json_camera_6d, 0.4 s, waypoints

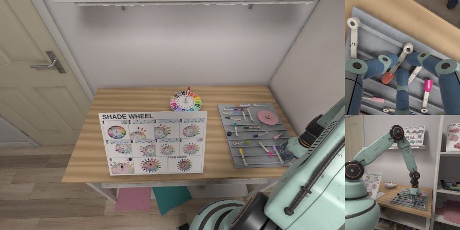R 538 196 747, 9 60 80, -100 4 8, 16, tips 0 -16 146, 14 8 147, -14 8 146. Base. Camera 741, 0 -62 -78
{"arm": {"position": [0.538, 0.196, 0.747], "rotation": [-0.013, 0.800, -0.599, -0.996, 0.042, 0.078], "gripper": 0.016, "thumb": [0.000, -0.016, 0.146], "index": [0.014, 0.008, 0.147], "middle": [-0.014, 0.008, 0.146]}, "base": [0.000, 0.000, 0.000]}

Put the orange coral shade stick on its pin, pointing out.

{"arm": {"position": [0.538, 0.198, 0.749], "rotation": [-0.013, 0.801, -0.599, -0.996, 0.043, 0.078], "gripper": 0.014, "thumb": [0.000, -0.013, 0.146], "index": [0.012, 0.007, 0.147], "middle": [-0.012, 0.007, 0.146]}, "base": [0.000, 0.000, 0.000]}
